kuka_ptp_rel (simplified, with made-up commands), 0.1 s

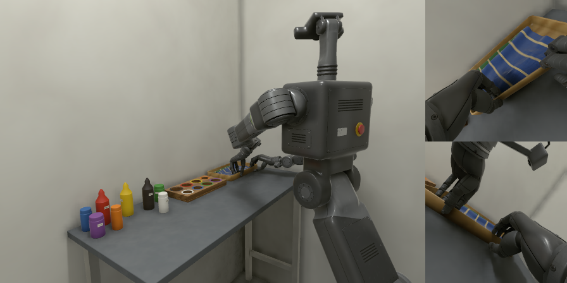R joints 27 36 -45 74 49 7 -3, 607 -209 33, 65 28 -70, 65 27 71, 21, tips 15 30 125, 21 65 126, 4 66 126, -13 65 122, -28 67 109. L joints 66 -12 -86 41 32 -71 83, 584 -75 27, -4 -1 -100, -94 -33 4, 3, tips 15 -34 125, 22 -51 126, 4 -52 126, -12 -51 121, -27 -49 109. Torso joints 392. Base. Camera -572 827 448, 84 -53 -16, -54 -84 -3

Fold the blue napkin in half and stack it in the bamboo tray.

R: GRIP(18.2)
R: SET_index({index_x -0.1, index_y -1.3, index_z -0.9})
L: GRIP(0.0)
L: SET_thumb({thumb_x 0.9, thumb_y -2.0, thumb_z -0.2})
